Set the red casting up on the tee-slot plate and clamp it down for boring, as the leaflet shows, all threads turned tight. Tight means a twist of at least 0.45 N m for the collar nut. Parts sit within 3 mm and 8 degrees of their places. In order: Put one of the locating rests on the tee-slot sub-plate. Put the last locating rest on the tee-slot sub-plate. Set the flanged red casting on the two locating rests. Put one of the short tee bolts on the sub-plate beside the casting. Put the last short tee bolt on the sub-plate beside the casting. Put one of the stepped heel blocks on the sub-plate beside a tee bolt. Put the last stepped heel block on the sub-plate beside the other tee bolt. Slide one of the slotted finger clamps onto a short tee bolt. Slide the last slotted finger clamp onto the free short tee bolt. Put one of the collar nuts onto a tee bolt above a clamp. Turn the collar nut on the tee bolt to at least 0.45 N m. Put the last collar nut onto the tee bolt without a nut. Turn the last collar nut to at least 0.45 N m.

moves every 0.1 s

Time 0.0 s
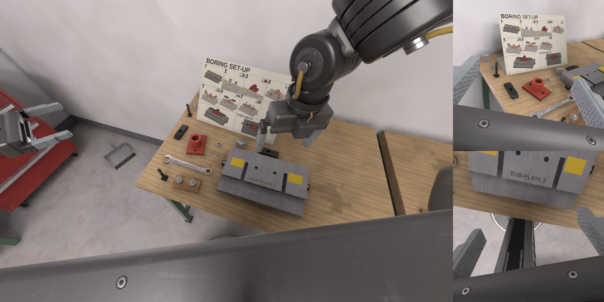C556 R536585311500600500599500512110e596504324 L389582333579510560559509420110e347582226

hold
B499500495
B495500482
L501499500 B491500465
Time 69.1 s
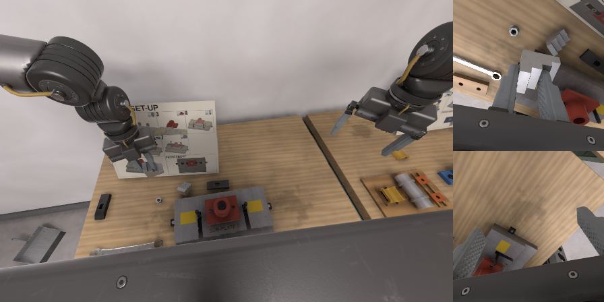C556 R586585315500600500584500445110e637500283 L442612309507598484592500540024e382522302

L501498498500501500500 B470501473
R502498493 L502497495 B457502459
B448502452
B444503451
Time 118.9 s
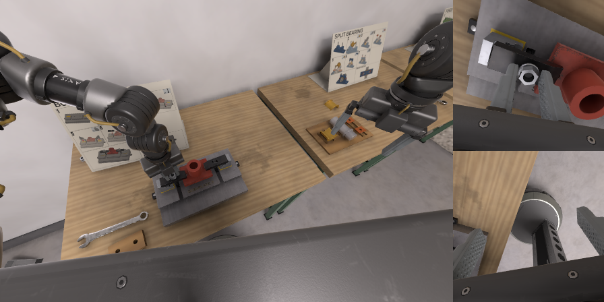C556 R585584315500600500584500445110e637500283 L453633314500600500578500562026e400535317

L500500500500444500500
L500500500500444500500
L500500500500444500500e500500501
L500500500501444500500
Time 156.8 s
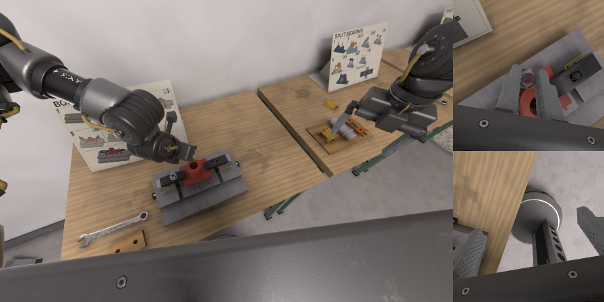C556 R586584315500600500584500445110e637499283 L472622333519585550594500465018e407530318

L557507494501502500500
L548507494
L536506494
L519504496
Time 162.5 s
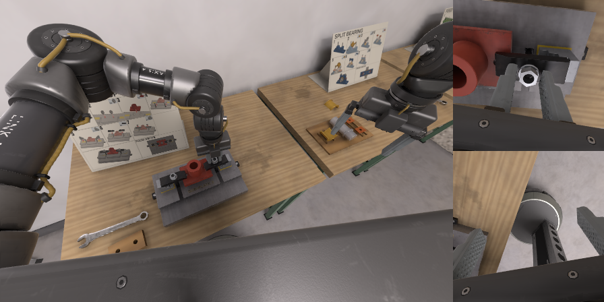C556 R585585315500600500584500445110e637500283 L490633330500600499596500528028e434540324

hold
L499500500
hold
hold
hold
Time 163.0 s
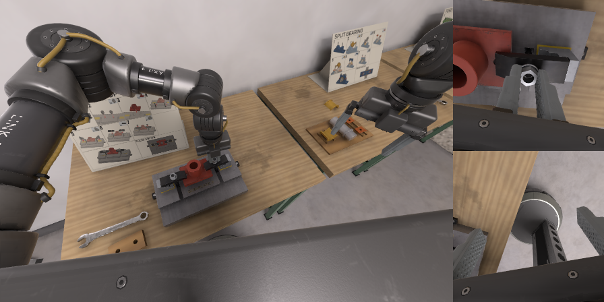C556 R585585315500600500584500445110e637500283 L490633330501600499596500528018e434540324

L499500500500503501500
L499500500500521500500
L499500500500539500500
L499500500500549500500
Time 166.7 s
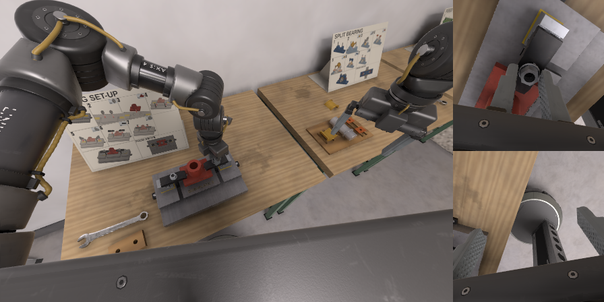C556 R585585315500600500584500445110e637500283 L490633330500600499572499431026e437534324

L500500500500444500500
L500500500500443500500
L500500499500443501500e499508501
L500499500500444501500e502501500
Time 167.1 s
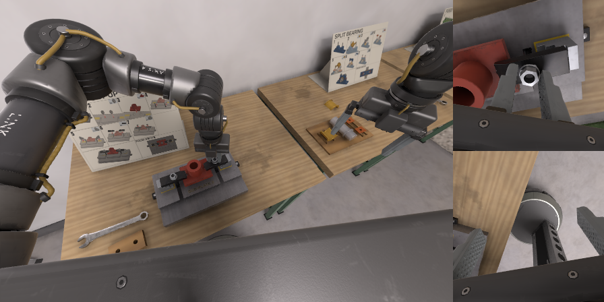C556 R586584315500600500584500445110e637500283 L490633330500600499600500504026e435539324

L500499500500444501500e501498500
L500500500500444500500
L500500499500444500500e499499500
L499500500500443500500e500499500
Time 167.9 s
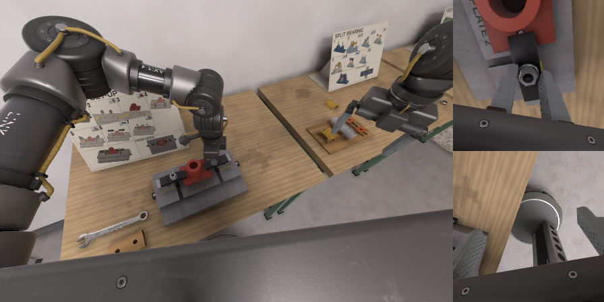C556 R585584315500600500584500445110e637499283 L490633330500600500492500600026e435538324

L499500500499444500500e501498500
L499500500499444500500
L500501500500448500500
L500500500500465500500
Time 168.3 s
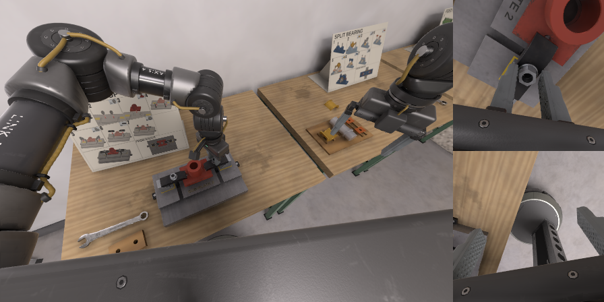C556 R585585315500600500584500445110e637500284 L490634330500600499424501565026e434541324

hold
hold
L500500500500500500474
hold
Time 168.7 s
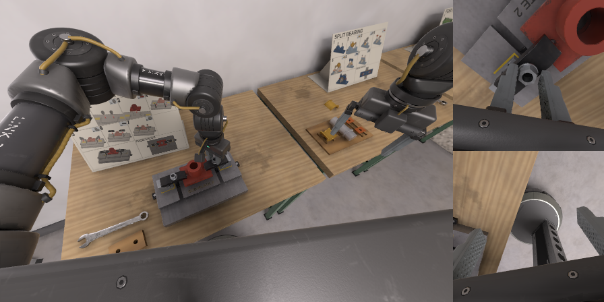C556 R585585315500600500584500445110e637500284 L490634330500600499416501555026e434542325

hold
hold
hold
hold
L500500500500504500500
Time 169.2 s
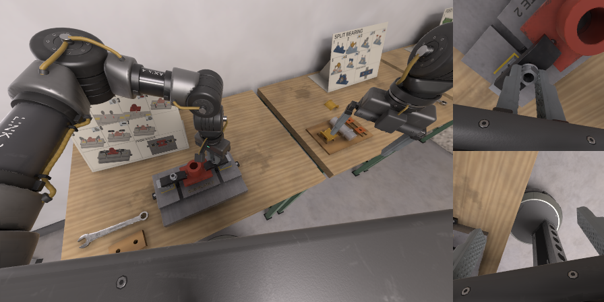C556 R585585315500600500584500445110e637500284 L490634330500600499417501555018e434542325

L500500500500523500500e504490499
L500500500500544500500
L499500500500556500500
L499500500500557500500
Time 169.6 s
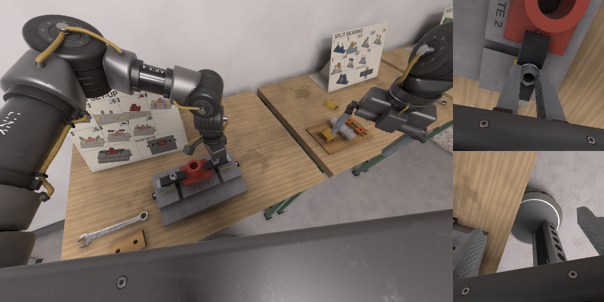C556 R585585315500600500584500445110e637500283 L490633330500600499464501593018e435538324

L499500500500558500500
L499500499500557500500e506486498
L499500499501558500500
L499500500500558500500
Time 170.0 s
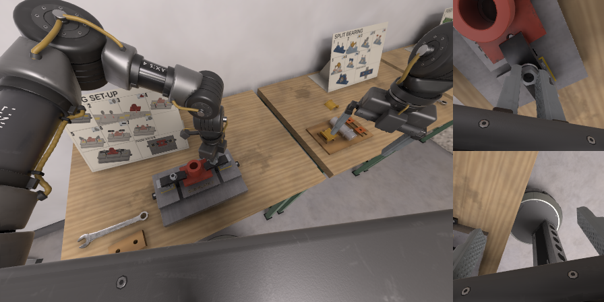C556 R585585315500600500584500445110e637500283 L490633330500600500544500590018e437533323

L500500500500558500500
L500500500500558500500e508486497
L499500500500558500500
L499500500500558500500
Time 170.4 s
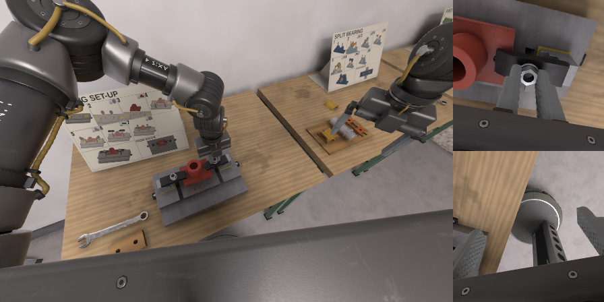C556 R585585315500600500584500445110e637500284 L490634330500600499596500529018e440528322

L499500499500558500500e508486496
L499500499500558500500
L499500500500557500500
L499500500500558500500e503497499
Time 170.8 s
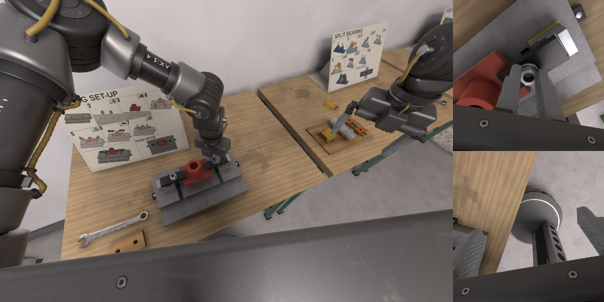C556 R585585315500600500584500445110e637500283 L490634330501600499586499450018e443523321

L499500500500558500500
L499500500500558500500e500500500
L499500500500557500500
L499500500500557500500e498503501
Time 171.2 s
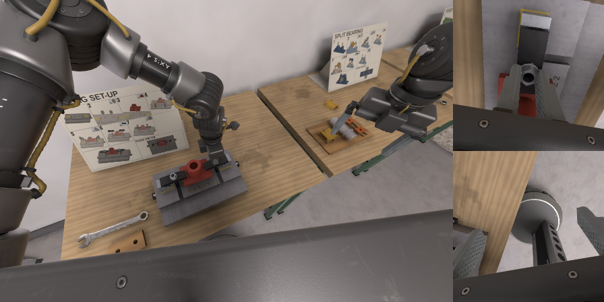C556 R585585315500600500584500445110e637500283 L490634330501600499522499402018e444522321

L499500500500558500500
L499500500501558500500e501500500
L499500500501558500500e501500500
L499500500500558500500e499503501
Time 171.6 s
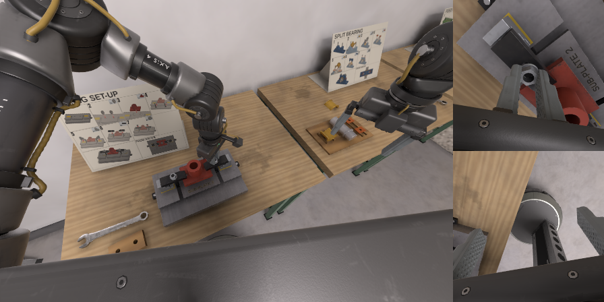C556 R585585315500600500584500445110e637500283 L490634330501600500443500418018e443523321

L499500500500557500500e501501500
L499500500500554500500
L500500500500535500500
L500500500500514501500
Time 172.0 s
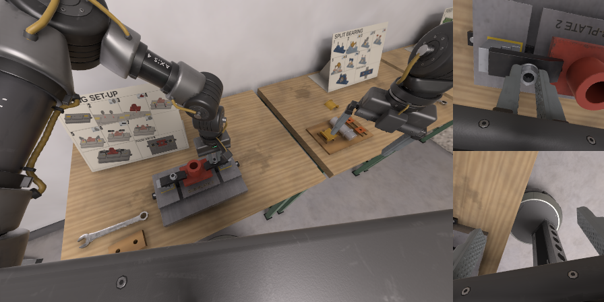C556 R585585315500600500584500445110e637500283 L490634330501600499406500466018e444522321

hold
hold
hold
L499500500500500500510
L499500500500500500508
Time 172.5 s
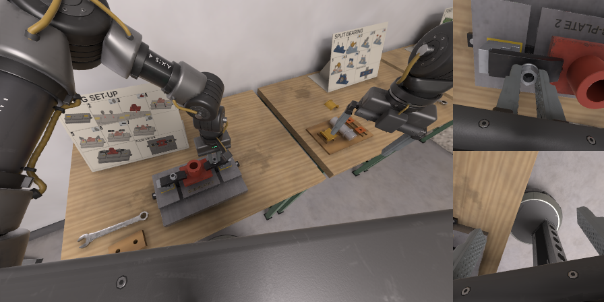C556 R585585315500600500584500445110e637500283 L490634330500600499406500467019e445522320

hold
hold
L500499499501488500500
L500499499500466500500
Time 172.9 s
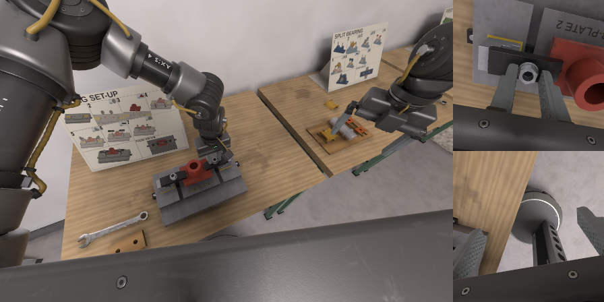C556 R585585315500600500584500445110e637500283 L490634330500600500410500456026e444522320

L500500500500450500500
L500500500500444501500
L500500500500444501500
L500500500500444500500
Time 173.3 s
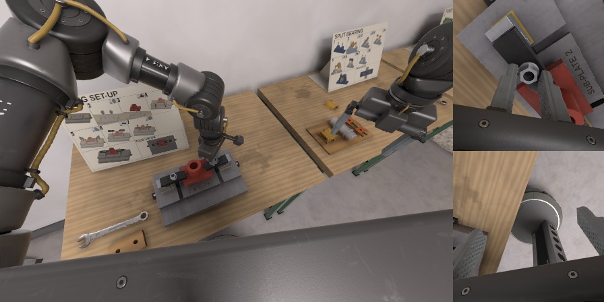C556 R585585315500600500584500445110e637500283 L490634330500600499468499405026e441527322

L500500500500443500500
L500500500500443500500
L500500500500444500500e495510502
L500500500500444500500
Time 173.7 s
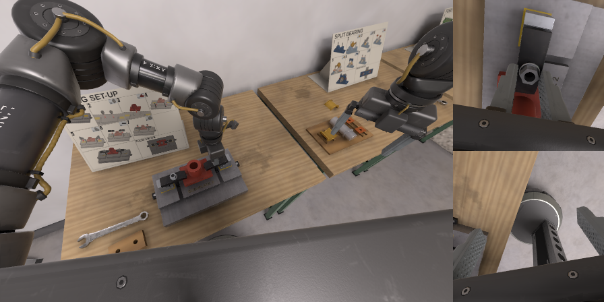C556 R586585315500600500584500445110e637500283 L490634330500600499546499411026e438532323

L500500500500443501500
L500500500500443501500
L500500499500444501500
L500500500500444500500
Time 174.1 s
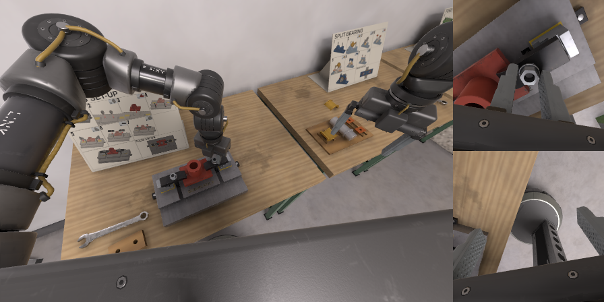C556 R585585315500600500584500445110e637500283 L490633330500600499596500472026e435537324

L500500500500443500500e497510501
L500500500500444500500e500500500
L500500499500443501500e501497500
L500500499500444501500
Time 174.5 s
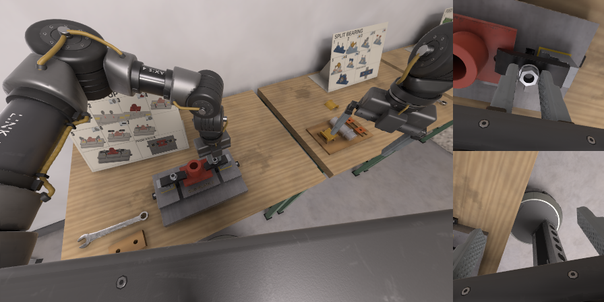C556 R585585315500600500584500445110e637500283 L490634330500600499587500550026e435539324

L500500500500444500500e500499500
L500500500500444500500
L499499500500443500500e502497499
L499500499499444500500e502497499
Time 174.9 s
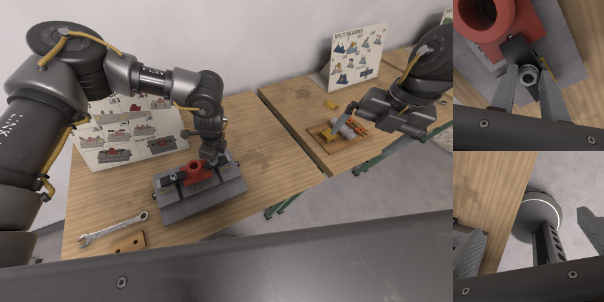C556 R586584315500600500584500445110e637499283 L490633330500600500524500597026e435539324

L500499500500444500500
L500499500500443500500e501499500
L500501500500443501500e502498500
L500500500499443500500
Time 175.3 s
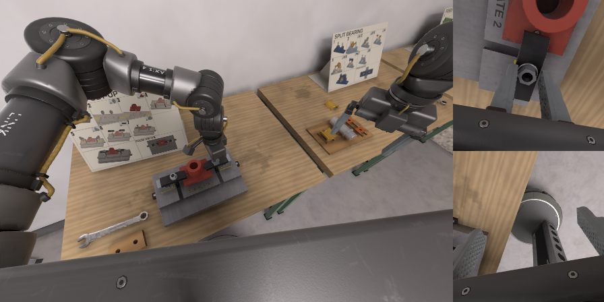C556 R585584315500600500584500445110e637499283 L490633330500600500447500585026e435538324

L500500500500456500500
L499499500500476500500
hold
hold
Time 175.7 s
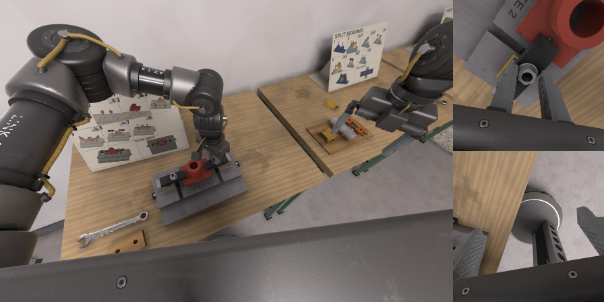C556 R585584315500600500584500445110e637499283 L490633330500600499423501564026e434541324

L500500500500501500474
hold
hold
hold
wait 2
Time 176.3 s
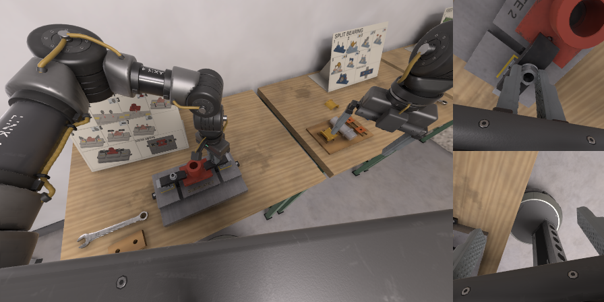C556 R585584315500600500584500445110e637499283 L490633330500600499424501565018e434541324

L500500500500512500500
L500500500500533500500e504490499
L500500500500550500500
L500500499500556500500
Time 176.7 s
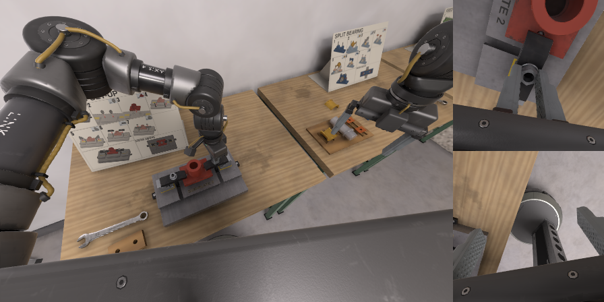C556 R585584315500600500584500445110e637499283 L490633330500600499456501590018e435537324

L500500499500556500500
L499500499500556500500e505489499
L499500500500556500500
L499500500500557500500e505487498
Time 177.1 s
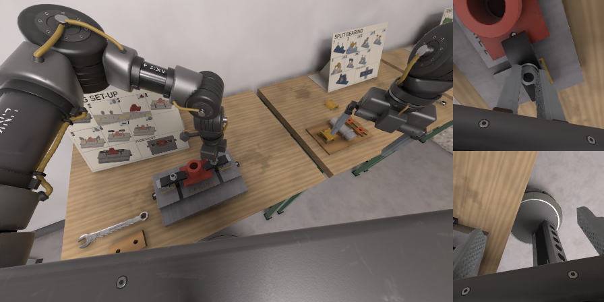C556 R585585315500600500584500445110e637500284 L490634330500600500533500594018e437534324

L499500500500557500500
L499500500500557500500e508487497
L499500500500556500500
L499500500500557500500
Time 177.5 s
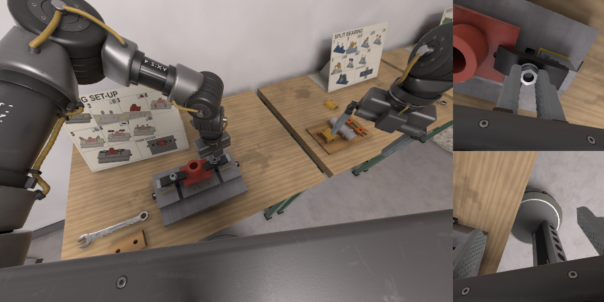C556 R585585315500600500584500445110e637500283 L490634330501600499591500541018e439529323

L499500499500557500500e510487496
L499500499500557500500
L499500499500557500500
L499500500500557500500e506494498
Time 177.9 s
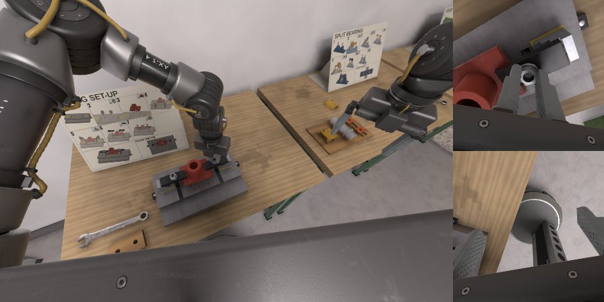C556 R585584315500600500584500445110e637500283 L490634330501600499593499462018e442524321

L499500500500556500500e504497499
L499500500500556500500e502500500
L499500500501557500500e501500500
L499500500501557500500
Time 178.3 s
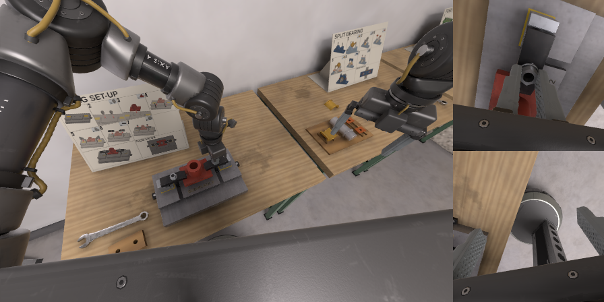C556 R585585315500600500584500445110e637500283 L490634330501600499537499407018e443523321

L499500500500556500500e501500500
L499500500500556500500
L499500500500557500500e499503501
L499500500500557500500
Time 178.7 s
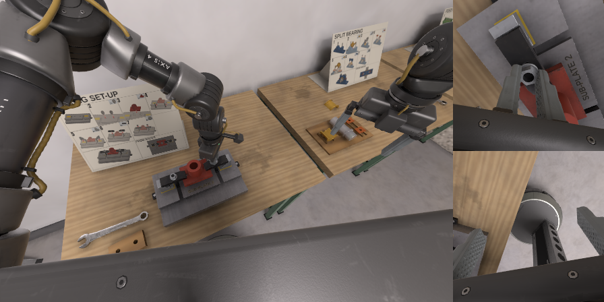C556 R585585315500600500584500445110e637500283 L490634330501600499459500409018e443523321

L500500500500557500500e501501500
L500500500501556500500e501501500
L500500500501544500500
L499500500500523500500
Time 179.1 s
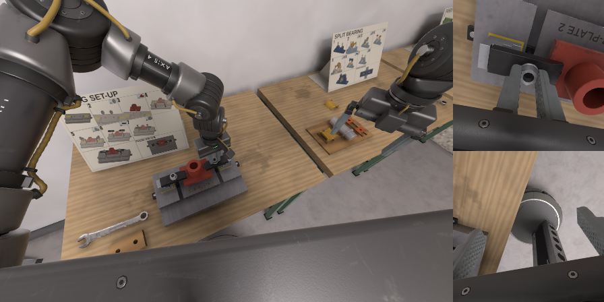C556 R585585315500600500584500445110e637500283 L490634330500600500408500461018e444523321

L499500500500507500500
hold
hold
L500500500500500501510
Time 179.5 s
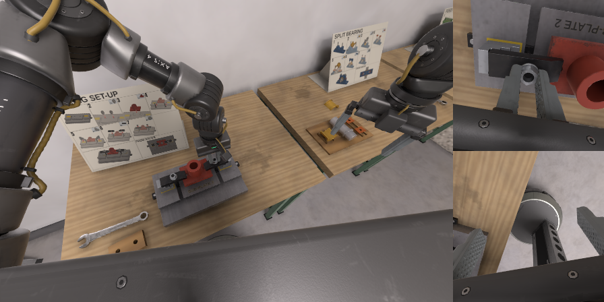C556 R585585315500600500584500445110e637500283 L490634330501600499406500467018e444523321

L500500500500500501508
hold
hold
L499500500500496500500
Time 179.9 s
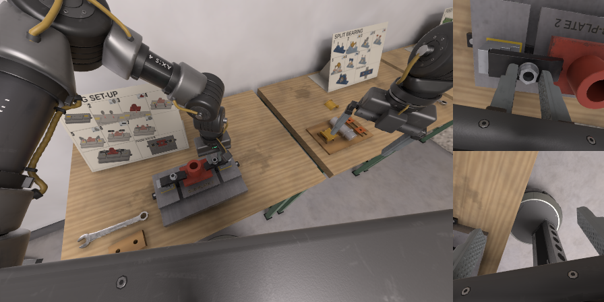C556 R585585315500600500584500445110e637500283 L490634330500600499406500467026e444523321

L499500500500477500500
L500500499500457500500
L500500499500446500500
L500500500500445500500
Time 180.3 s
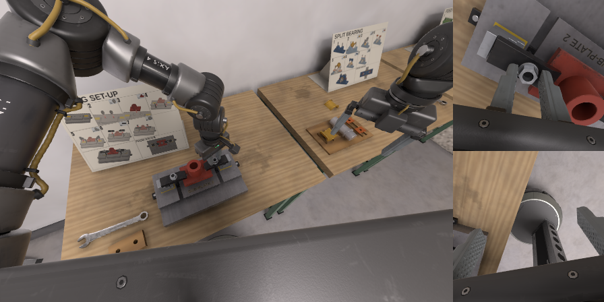C556 R585585315500600500584500445110e637500283 L490634330500600499433499425026e442526322

L500500501500444500500
L500500500500444500500e494509502
L500500500500444501500
L500500499500443501500
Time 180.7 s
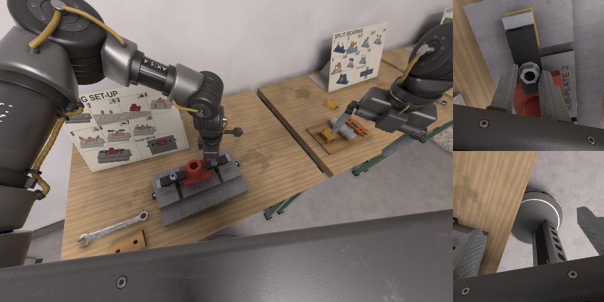C556 R585584315500600500584500445110e637500283 L490634330500600499507499400026e439530323

L500500500500443500500
L500500500500444500500
L500500500500444500500
L500500500500444501500
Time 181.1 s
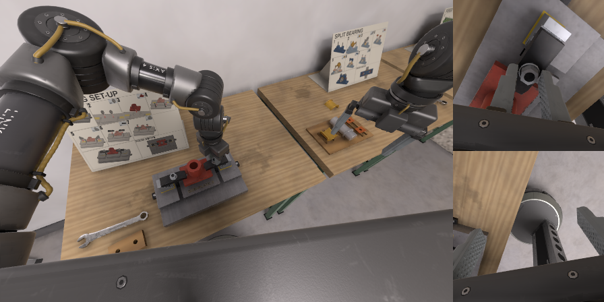C556 R586584315500600500584500445110e637499283 L490634330500600499577499436026e436536324

L500500500500443501500
L500501499500443500500e497509501
L500500500500444500500e500501500
L500500500500444501500e502498500
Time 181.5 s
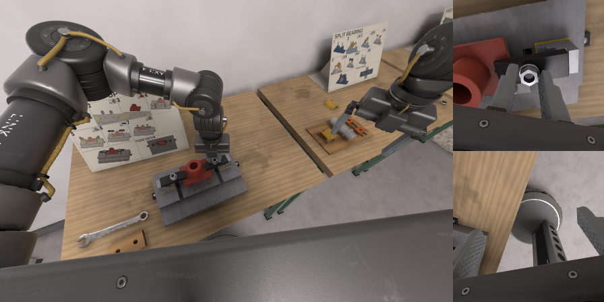C556 R585585315500600500584500445110e637500283 L490634330500600499599500512026e434539324

L500500499500444501500
L500500499500443500500e499499500
L500500500500444500500
L500499500500444500500e499499500
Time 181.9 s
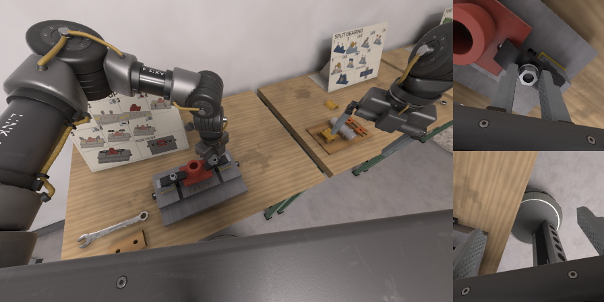C556 R585585315500600500584500445110e637500283 L490634330500600500560500580026e435540324

L499500499500444500500e500498500
L500500500500444500500
L500500500499444501500e501499500
L500501500499444501500e501497500
